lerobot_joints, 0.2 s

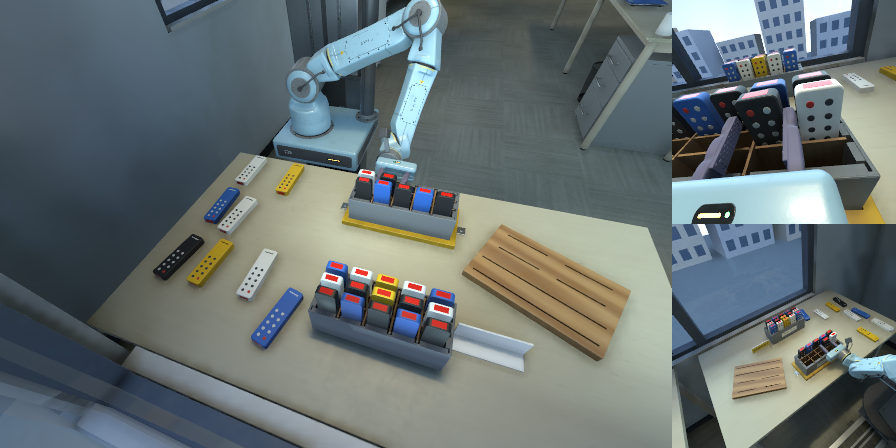R joints -96 59 -39 128 -131 78 -14, 416 350 110, 99 1 11, 0 -100 3, 50. Torso joints 466. Base. Camera 999 465 624, -61 -26 -75, -33 94 -5
{"j1.pos": -95.6, "j2.pos": 58.8, "j3.pos": -38.5, "j4.pos": 127.9, "j5.pos": -130.8, "j6.pos": 77.8, "j7.pos": -13.9, "grip.pos": 69, "t1.pos": 466.1, "forward.pos": 0.0, "left.pos": 0.0, "turn_left.pos": 0.0}

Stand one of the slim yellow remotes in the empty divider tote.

{"j1.pos": -95.7, "j2.pos": 58.2, "j3.pos": -38.8, "j4.pos": 128.1, "j5.pos": -130.9, "j6.pos": 77.6, "j7.pos": -14.2, "grip.pos": 69, "t1.pos": 466.1, "forward.pos": 0.0, "left.pos": 0.2, "turn_left.pos": 0.0}
